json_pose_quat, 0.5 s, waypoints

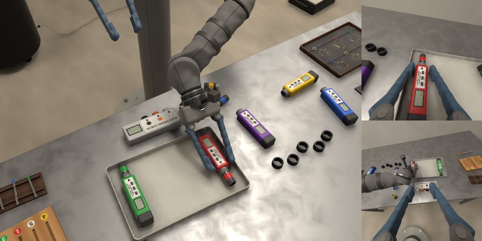R 547 -78 1059, 69 34 -64, 44 -90 0, 44. L 808 132 831, 78 29 -56, 35 -94 0, 42. Camera 1248 -18 1566, -62 7 -78, 11 99 0
{"right": {"position": [0.547, -0.078, 1.059], "rotation": [0.097, -0.881, -0.207, -0.413], "gripper": 0.044}, "left": {"position": [0.808, 0.132, 0.831], "rotation": [0.084, -0.868, -0.157, -0.464], "gripper": 0.042}}

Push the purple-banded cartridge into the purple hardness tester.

{"left": {"position": [0.788, 0.125, 0.872], "rotation": [0.075, -0.871, -0.140, -0.465]}}
